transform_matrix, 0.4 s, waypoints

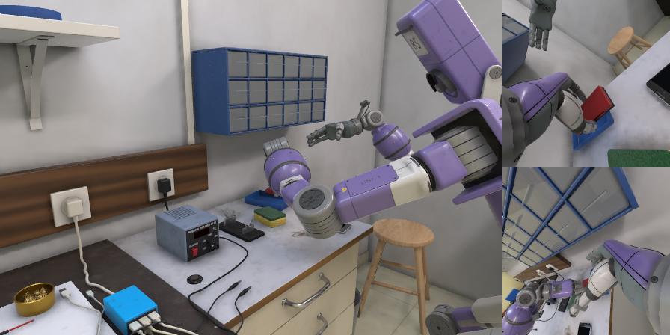R 592 -74 985, -10 95 -29, 99 7 -11, 96, tips 15 -12 123, 21 106 124, 4 106 125, -13 107 122. L 634 107 820, 40 -8 -91, -14 98 -15, 28, tips 15 -17 124, 16 -74 126, 6 -45 63, -10 -43 56. Camera -75 975 1180, 68 -69 -24, -71 -70 -1
right matrix: 0.083 0.992 -0.097 0.592 0.296 0.069 0.953 -0.074 0.952 -0.108 -0.288 0.985; gripper: 0.096; thumb: 0.015 -0.012 0.123; index: 0.021 0.106 0.124; middle: 0.004 0.106 0.125; ring: -0.013 0.107 0.122
left matrix: -0.906 -0.144 0.399 0.634 -0.193 0.978 -0.084 0.107 -0.378 -0.153 -0.913 0.820; gripper: 0.028; thumb: 0.015 -0.017 0.124; index: 0.016 -0.074 0.126; middle: 0.006 -0.045 0.063; ring: -0.010 -0.043 0.056

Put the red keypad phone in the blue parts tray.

right matrix: 0.083 0.992 -0.098 0.592 0.295 0.069 0.953 -0.075 0.952 -0.108 -0.287 0.985
left matrix: -0.895 -0.178 0.408 0.705 -0.214 0.976 -0.043 0.085 -0.391 -0.126 -0.912 0.805; gripper: 0.012; thumb: 0.016 -0.037 0.120; index: 0.017 -0.053 0.120
